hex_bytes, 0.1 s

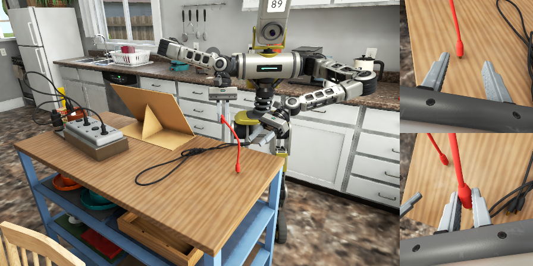R 79 374 964, -3 92 -39, -100 0 7, 17. L 208 451 915, -75 50 -43, -50 0 87, 49. Base. Camera 1471, -1 41 91, 100 3 0

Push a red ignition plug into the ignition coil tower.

800800800800800800FFF8008008008008008008E7800800800
